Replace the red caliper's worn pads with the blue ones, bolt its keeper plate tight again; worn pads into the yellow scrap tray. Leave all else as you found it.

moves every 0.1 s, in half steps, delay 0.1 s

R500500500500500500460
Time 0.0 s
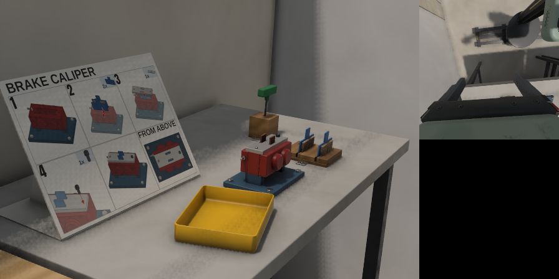C517 R653567610500600500447500415110e629506523

R486500497500504500460
R464500494500508500460
R434500492500530500460
R410502489500562500460
R399500486500584500500
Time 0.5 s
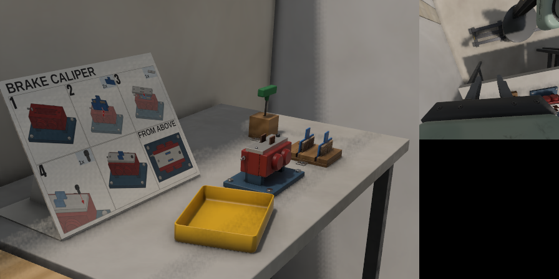C517 R642567609500600500433500426025e627505520

R395502485500596500500
R393502485500602500500
R395502485500604502500
R395504485500604502500
R395506485500604500500
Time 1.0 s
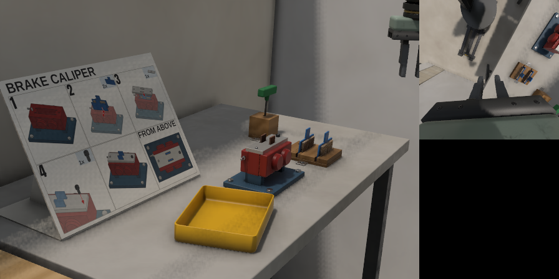C517 R613567605500600500401500512025e622504515

R395506485500604500500
R395506485500604502500
R395508485500606502500
R395508485500606500500
R395510485502604500500
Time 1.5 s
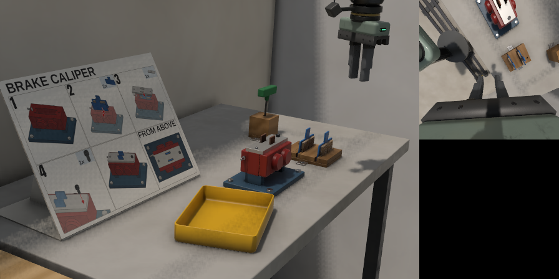C517 R580570600501600500466501594025e614505517

R395514485502604500500
R397516486500604502500
R396520488500600502500
R408534488500580500500
R423554489502554500500
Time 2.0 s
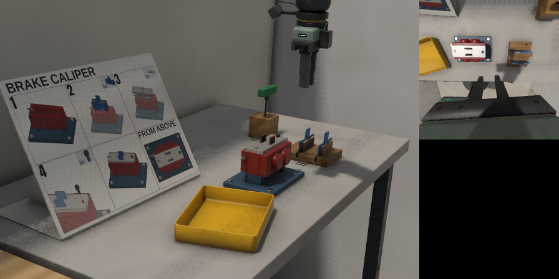C517 R554574597500600500549500587025e604508521

R450560493502528502500
R480554496500510502500
R498536500e500502508
hold
R502502500
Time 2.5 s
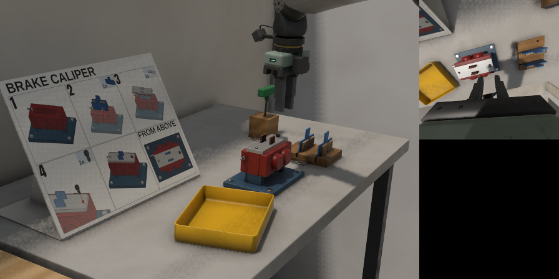C517 R545587596500600500565500576025e597511524

hold
hold
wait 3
R495522505500500500492
R492546510
R491556512
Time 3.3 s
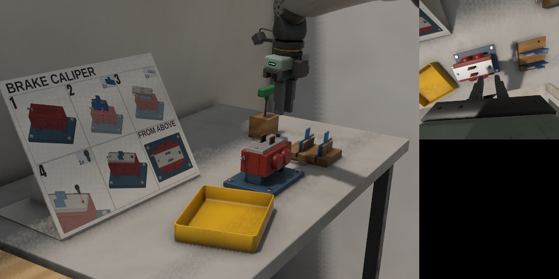C517 R544590596500600500565500576017e597511525

R491554512
R494548507
R498536502
R500518500
hold
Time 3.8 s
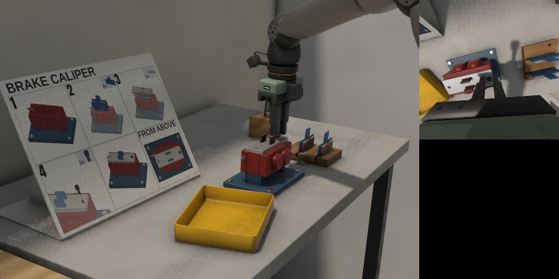C517 R543603598500600500565500576017e593514529

hold
hold
R500500500500482500483
R500500500500460500500
R502500500500426500500
R502500500500398500500
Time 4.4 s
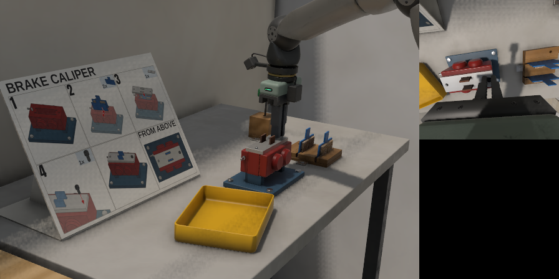C517 R543603598500600500553500585008e593515529

R502500500500388500500
R502500500500384500500e521500515
R502500500500384500500
R502500502500386500500
R502500502500384500500
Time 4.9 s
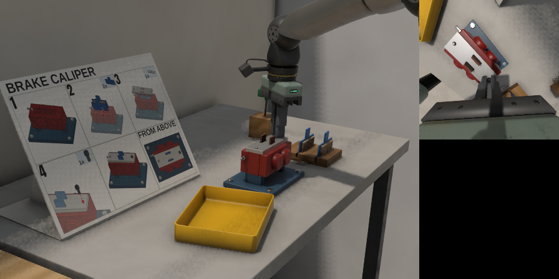C517 R543603598500600500451500587008e597514533

R502500502500384500500
R502500502500384500500
R500500502500384500500
R500500502500386500500e520504519
R500500502502384500500
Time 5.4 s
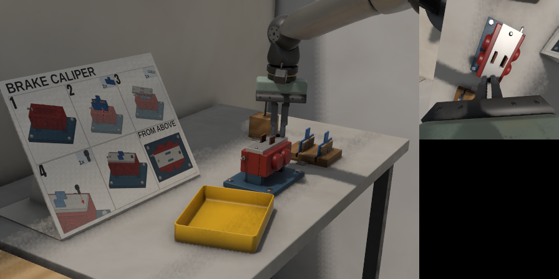C517 R543603598500600499400500494008e601515536

R499500504502384500500
R500500502500384500500
R500500502500386500500
R498500502500384500500
R498500502500384500500e522508523
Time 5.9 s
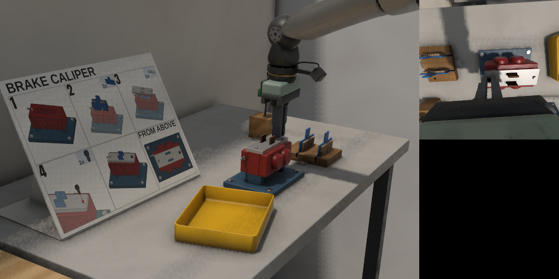C517 R543603598500600500462500408008e606516540

R498500502500384500500
R498500502500384502500
R498500502500384502500
R498500500500384500500
R498500500500384500500
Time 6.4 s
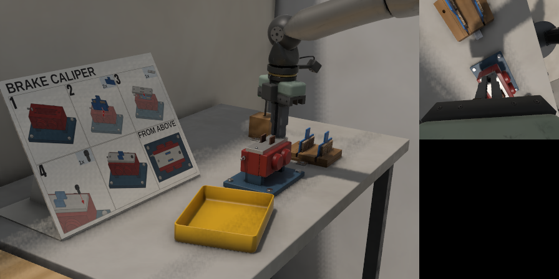C517 R543603598500600500575500433008e613519547

R498500500500384500500e526518530
R500500500498384500500
R500500500498386500500
R500500500500394502500
R500500500500434502500
